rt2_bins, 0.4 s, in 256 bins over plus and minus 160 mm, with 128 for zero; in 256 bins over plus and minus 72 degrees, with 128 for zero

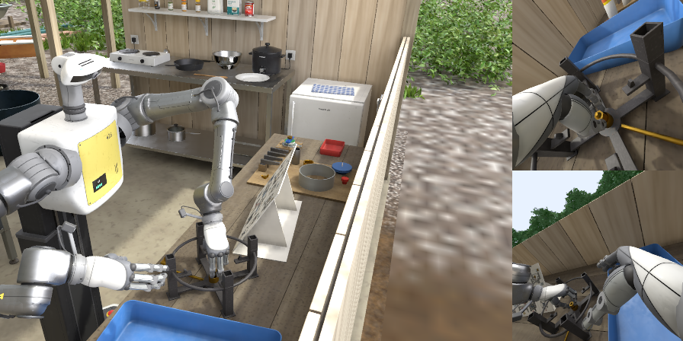R 431 -357 251, 20 84 -50, 97 -23 0, 104, tips 9 -10 133, 25 112 135, 7 113 135, -11 113 131. L 532 -116 59, 0 0 -100, -55 83 0, 14, tips 16 -36 134, 26 -66 136, 6 -64 135, -11 -47 60. Base. Camera 868 -1107 933, -19 87 -45, 97 22 3

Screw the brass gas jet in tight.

0 128 128 128 128 128 128 0 128 128 128 128 128 128 128 128 128 128 128 128 127 128 128 128 128 137 216 128 135 129 129 123 129 128 125 129 128 128 128 128 128 128
